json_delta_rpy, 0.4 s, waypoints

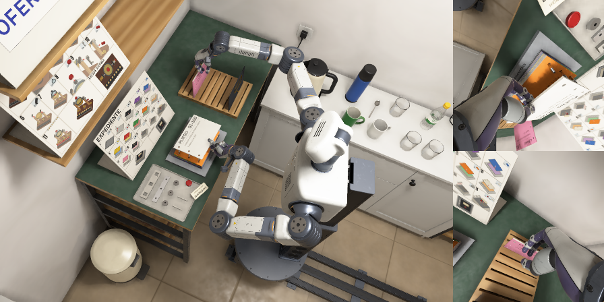R 568 -536 219, -19 10 -98, 94 -27 -21, 11, tips 15 34 124, 24 60 126, 6 59 125, -10 40 66, -21 39 59. L 470 -212 113, 84 -54 -6, 8 2 100, 0, tips 14 -38 124, 23 -51 125, 6 -52 124, -10 -43 56, -22 -41 51. Camera 398 645 1703, -1 -46 -89, -98 -17 10

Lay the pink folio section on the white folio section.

{"right": {"position": {"x": 20.5, "y": -67.8, "z": -29.5}, "rotation": {"roll": -6.1, "pitch": -10.7, "yaw": 4.9}, "middle": {"middle_x": 0.0, "middle_y": -0.4, "middle_z": 0.0}, "ring": {"ring_x": 0.0, "ring_y": 0.0, "ring_z": -0.5}, "little": {"little_x": -0.5, "little_y": 0.0, "little_z": -0.4}}, "left": {"position": {"x": 0.7, "y": -0.6, "z": -4.0}, "rotation": {"roll": 0.1, "pitch": 0.3, "yaw": 0.2}, "thumb": {"thumb_x": 6.8, "thumb_y": -40.8, "thumb_z": -24.3}, "index": {"index_x": -6.5, "index_y": 22.0, "index_z": -11.8}, "middle": {"middle_x": -2.3, "middle_y": 17.8, "middle_z": -11.8}, "ring": {"ring_x": -0.1, "ring_y": -0.3, "ring_z": -0.1}, "little": {"little_x": 0.4, "little_y": 0.0, "little_z": -0.1}}}
